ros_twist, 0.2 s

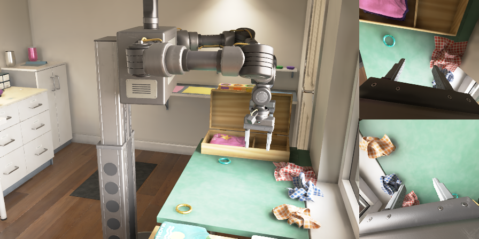R 489 -116 212, 0 1 -100, -97 24 0, 70. L 527 145 211, 0 0 -100, 97 -23 0, 70. Base. Camera 338 -1453 742, -11 95 -31, 99 12 1

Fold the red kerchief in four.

right_twist: {linear: {x: 0.001, y: 0.003, z: -0.001}, angular: {x: 0.00, y: 0.00, z: 0.00}}
right_gripper: {position: 0.070}
left_twist: {linear: {x: -0.002, y: 0.004, z: 0.000}, angular: {x: 0.00, y: 0.00, z: 0.00}}
left_gripper: {position: 0.070}
cmd_vel: {linear: {x: 0.092, y: 0.003}, angular: {z: 0.33}}
